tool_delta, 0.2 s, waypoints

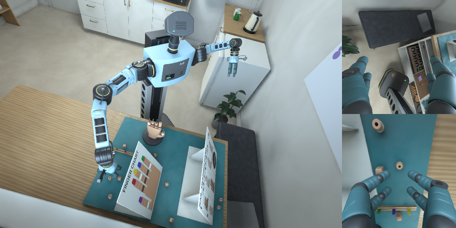R -181 968 316, 0 100 0, -97 0 22, 32, tips 19 -24 131, 19 24 131, -19 24 131, -19 -24 131. L 602 800 1058, 16 85 -50, -46 -38 -80, 112, tips 19 66 131, 19 -66 131, -19 -66 131, -19 66 131. Base. Camera 1051, 12 79 60, 99 -15 0

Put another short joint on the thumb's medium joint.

R499501523500500500501i500501500m500500500r500500500 L500500500500500500500 B500500500
